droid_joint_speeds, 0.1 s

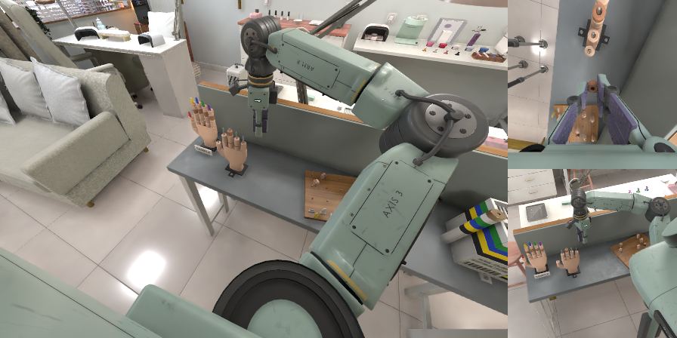R joints 30 110 -78 97 -69 99 -30, 683 181 209, 0 -1 -100, 98 18 0, 15. Torso joints 619. Base. Camera 229 28 565, 62 23 -75, 35 -93 0

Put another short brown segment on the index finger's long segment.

[-0.73, 0.19, -0.13, -0.58, 0.12, 0.09, 0.46, 0.95, 0.000, 0.000, 0.000, 0.00]
